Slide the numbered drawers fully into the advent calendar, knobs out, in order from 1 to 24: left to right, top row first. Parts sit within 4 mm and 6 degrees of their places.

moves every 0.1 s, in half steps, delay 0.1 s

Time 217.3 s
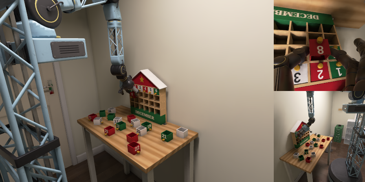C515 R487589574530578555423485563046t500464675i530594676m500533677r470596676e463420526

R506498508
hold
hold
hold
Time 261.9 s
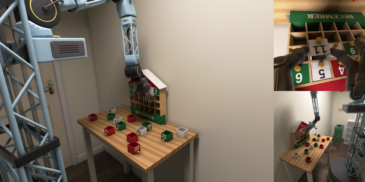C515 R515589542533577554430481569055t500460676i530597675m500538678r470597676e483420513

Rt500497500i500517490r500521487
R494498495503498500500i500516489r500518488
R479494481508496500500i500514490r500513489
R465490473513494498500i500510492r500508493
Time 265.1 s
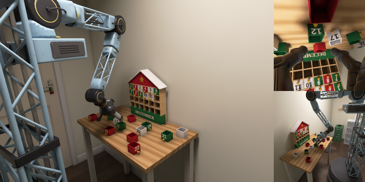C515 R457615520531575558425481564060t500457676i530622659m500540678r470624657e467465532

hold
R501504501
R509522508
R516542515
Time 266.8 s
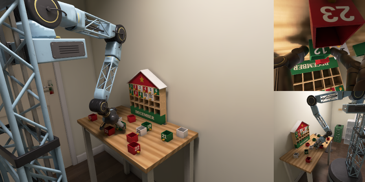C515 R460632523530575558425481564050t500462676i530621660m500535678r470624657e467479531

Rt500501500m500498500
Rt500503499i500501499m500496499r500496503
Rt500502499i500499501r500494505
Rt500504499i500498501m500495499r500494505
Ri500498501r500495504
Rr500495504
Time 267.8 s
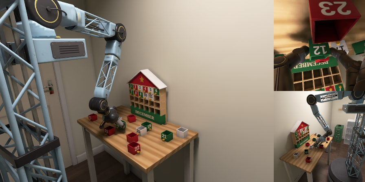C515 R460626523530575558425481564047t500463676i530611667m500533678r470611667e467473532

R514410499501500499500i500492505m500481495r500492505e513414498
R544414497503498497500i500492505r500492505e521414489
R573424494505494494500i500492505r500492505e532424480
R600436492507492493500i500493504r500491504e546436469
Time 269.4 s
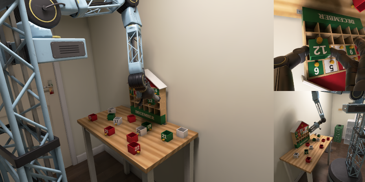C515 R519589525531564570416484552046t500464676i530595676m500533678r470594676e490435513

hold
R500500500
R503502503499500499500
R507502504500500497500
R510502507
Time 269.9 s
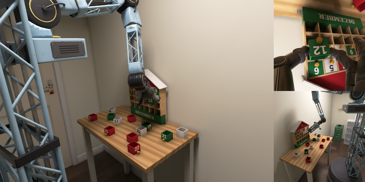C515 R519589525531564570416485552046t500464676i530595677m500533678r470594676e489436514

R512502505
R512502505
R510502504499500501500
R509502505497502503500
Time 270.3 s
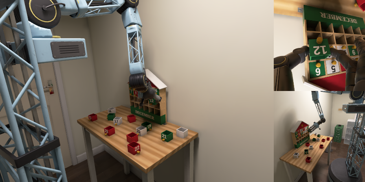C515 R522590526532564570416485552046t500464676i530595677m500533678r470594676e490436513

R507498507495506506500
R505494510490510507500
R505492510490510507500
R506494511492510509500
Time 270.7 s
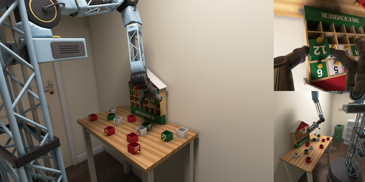C515 R523590528532568566419484556046t500464676i530595677m500533678r470594676e487431514

R507496510493510507500
R506494511495508506500
R506496511496506504500
R506498508497504503500
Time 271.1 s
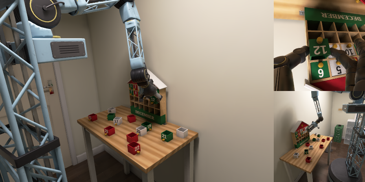C515 R524589530533572561423483562046t500464676i530595677m500533678r470594676e486427514

R506500508
R505498507
hold
hold
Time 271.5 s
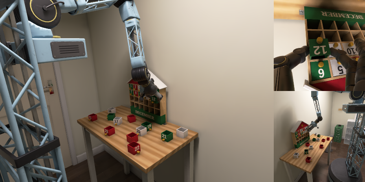C515 R525589531533573560424483563046t500464676i530595677m500533678r470594676e485426514

R500500500
hold
Rt500509498m500485497
Rt500503499m500495499
Rt500499500m500501500
hold
Rt500499500
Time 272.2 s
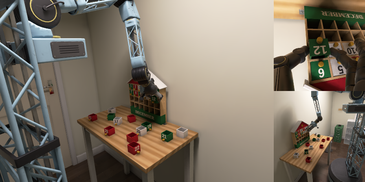C515 R526589531533573560424483563050t500462676i530595677m500535678r470594676e485426514

Rt500499500m500501500
Rt500497500m500502500
Rt500494500i500510495m500506500r500510495
Ri500517491m500505500r500519489
Rt500497500i500517490r500523486
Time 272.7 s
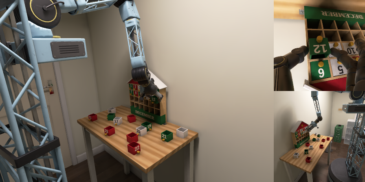C515 R525589531533573560424483563058t500458676i530603673m500539678r470602672e485426514

R497500497501502501500i500515490r500519487
R485496486504502504500i500511492r500513491
R469492474507502507500i500511491r500508494
R458488475507502507500i500508493
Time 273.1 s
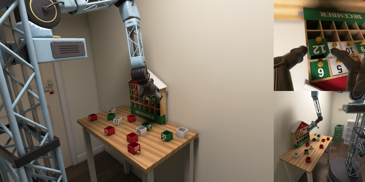C515 R522588529532572561425479563060t500457676i530620661m500541678r470623659e487426512

R453490486507502507500
R454494514i500505496
R462496535r500500499
R482496543
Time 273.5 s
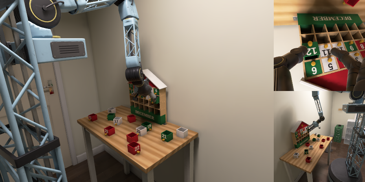C515 R513586531530571563427475563060t500457676i530624658m500541678r470624658e484425514

R503496535i500501499r500501499
R521498528r500505496
R528496523r500505496
R526496522r500503497
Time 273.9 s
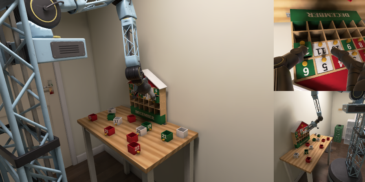C515 R516586537530571563427475563060t500457676i530625657m500541678r470625657e483423515

R525496520
R516498512
R507498504r500503497
hold
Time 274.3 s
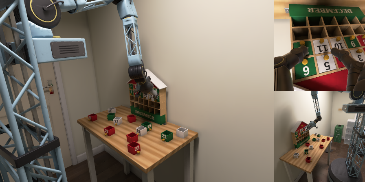C515 R519585539530572563427475563059t500458675i530625657m500541678r470622659e483422514

hold
R480500484
R453500468t500498501
R422508469501498499500t500499500e487516517
R402516488
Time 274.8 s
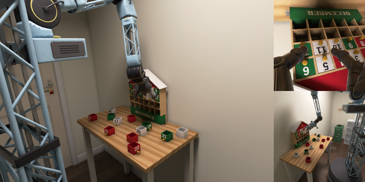C515 R513585535530571563427475563060t500457676i530625657m500541678r470622659e482423516

R387526510500496500500
R379530527497496500500
R375532537497496500500
R373532537499496499500
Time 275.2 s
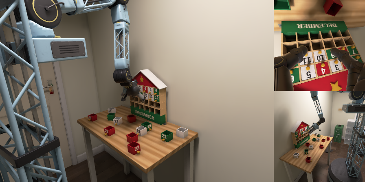C515 R490590538529572563425476562060t500457676i530625657m500541678r470623659e469430526

R374532539499496499500e420536551
R374532539497496500500
R374532539497496500500
R374532539497496500500
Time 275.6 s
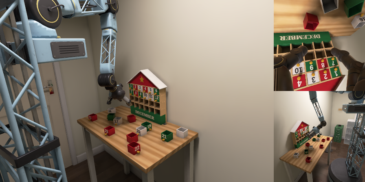C515 R464597546527573563423477560060t500457676i530625657m500541678r470623659e452437536

R374532539499496499500e405530538
R374532539499496499500e408528532
R375532537497496500500e408526526
R375530537497496500500e407528521
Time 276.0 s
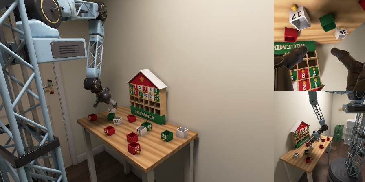C515 R439604554526573563422478558061t500457676i530625657m500541678r470623659e432443543

R374532539497496500500e407524518
R374532539497496500500e406524514
R377530539497496500500e410522509
R382528533e414528505
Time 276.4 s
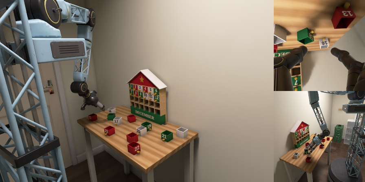C515 R413611562525575562420480557061t500457676i530625657m500541678r470623659e413449546

R403522528499498499500e432518503
R427516523
R462510511499498501500
hold
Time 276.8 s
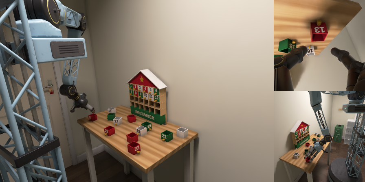C515 R395615568525575561419481556061t500457676i530625657m500541678r470623659e401452546

hold
hold
hold
hold
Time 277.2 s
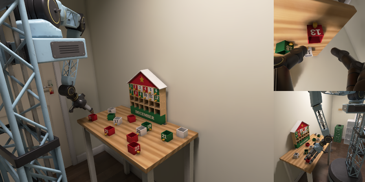C515 R394616568524575561419481555061t500457676i530625657m500541678r470623659e402452546

hold
hold
R501498501
hold
hold
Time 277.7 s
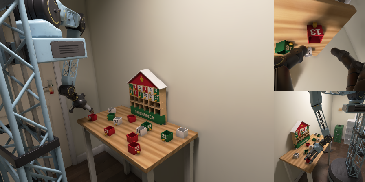C515 R394615568524575561419481555061t500457676i530625657m500541678r470623659e402452546

hold
R507516507
R516534515501500499500
R516544515
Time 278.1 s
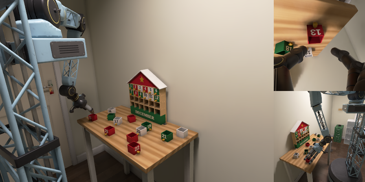C515 R396619569524575561419481555061t500457676i530625657m500541678r470623659e402455547

R509542511
R504540504500500500500
R503542500
R501540501
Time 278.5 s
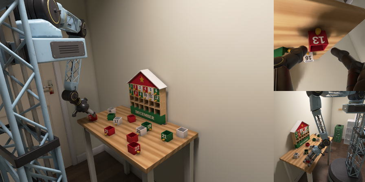C515 R397627571525575561419481556061t500457676i530625657m500541678r470623659e402463547

R500536500e508536500
R500520500e506520500
R500508497e506510500
hold
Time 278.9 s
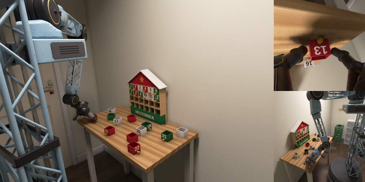C515 R397632571525575561419481555061t500457676i530625657m500541678r470623659e402468547

hold
Rt500502500m500498500r500502498
Rt500505500m500495500
hold
Rt500505500m500495500
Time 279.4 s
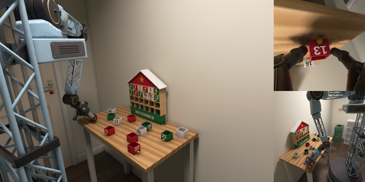C515 R397632571524575561419481555056t500459676i530625657m500538678r470622660e403468547

Rt500505500m500495500
Rt500505500m500495500
Rt500501500i500499501m500497500
Rt500502500i500496504m500496499r500500499
Rt500503499i500494505m500494498r500498502
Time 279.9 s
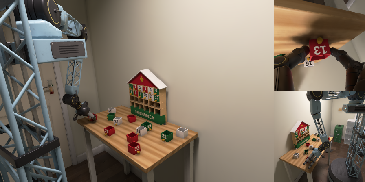C515 R397632571524575561419481555049t500463676i530625657m500535679r470621660e403468547

Ri500494505r500497502
Rt500504499i500496503m500495499r500499501
hold
hold
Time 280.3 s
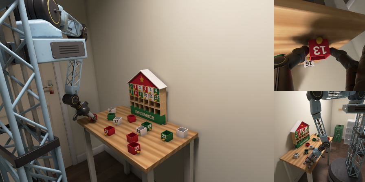C515 R397632571524575561419481555048t500463676i530614666m500534678r470615665e403468547

R501470499t500507499m500491498r500501499
R503440500t500511497i500502499m500484496r500498501
R504416501t500514497i500499500m500480495r500495503
R513414501i500498502r500492505
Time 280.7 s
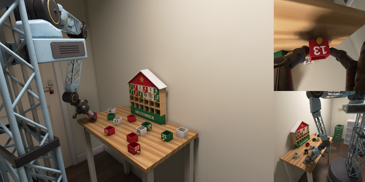C515 R397625571524575562419481555047t500464676i530613666m500533678r470615665e403458547

R544424503503500497500i500496503r500492505
R581444504504500496500i500492505r500492505e551450495
R611464504504500493500i500494504r500492505e569468496
R625476507504500493500i500497502r500492505
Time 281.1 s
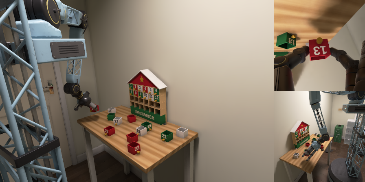C515 R408610572526573563418481555046t500464676i530607671m500533678r470606670e412446546

R629482505505500494500i500497502r500492504
R629484505507500493500i500498501
R630486504507500493500i500499500
R629486505507500493500r500497501e577496487
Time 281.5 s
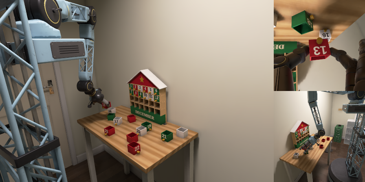C515 R434607573529570565417484554046t500464676i530604673m500533678r470597675e426444544

R625486507505500494500i500498501
R618486508505500494500i500495502
R600488513505500494500
R581492518
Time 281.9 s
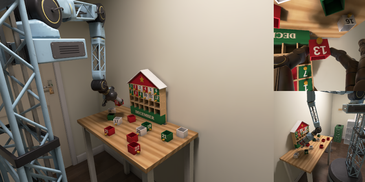C515 R460604574532566568417485553046t500464676i530601674m500533678r470595676e440443541

R562496525i500495502
R546498529
R525498520
hold
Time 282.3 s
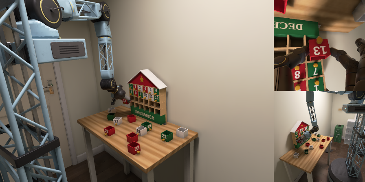C515 R472603580532565569417485553046t500464676i530596676m500533678r470595676e445443540

hold
hold
hold
hold
hold
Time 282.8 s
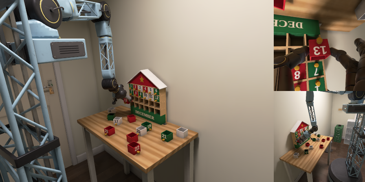C515 R472603580532565569417485553046t500464676i530595676m500533678r470595676e445442540

R499500499
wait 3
R501500501
R506500503501498499500
R510498504e507502498
R512498505500500497500e511502497
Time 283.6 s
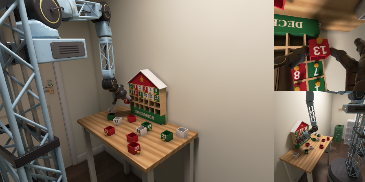C515 R472603580532564569416486552046t500464676i530595676m500533678r470595676e446443540

R512500505e507502498
R512502505
R512502505
R511504502499500501500
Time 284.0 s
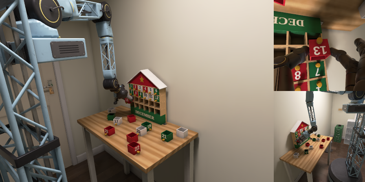C515 R475603582533564569416487553046t500464676i530595676m500533678r470595676e447443539

R510500504496504504500
R507496507493508507500
R505492513492510509500
R505492513492510509500
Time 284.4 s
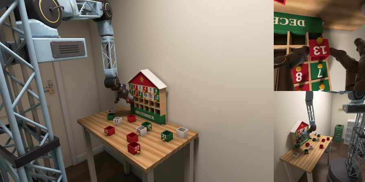C515 R476603583533568565419485557046t500464676i530595676m500533678r470595676e448440538

R506492511493508507500
R505494510493508507500
R505496510495508506500
R505496510
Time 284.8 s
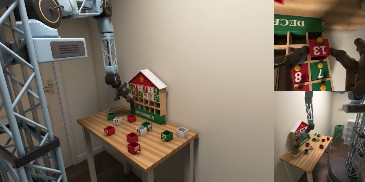C515 R478602585534573560424484563046t500464676i530595676m500533678r470595676e448436538

R506498508499502501500
R506498508
R505500507
hold
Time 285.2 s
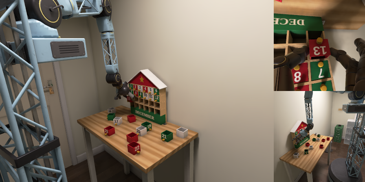C515 R479602586534574559425484564046t500464676i530595676m500533678r470595676e448436538

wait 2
Rt500507499m500490498
Rt500501500m500499500
Rt500499500m500501500
R500500500
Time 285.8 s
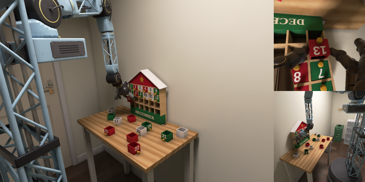C515 R479602586534574559425484564048t500463676i530595676m500534678r470595676e448436538

Rt500499500m500501500
hold
Rt500496500m500504500
Rt500494500i500514493m500507500r500514493
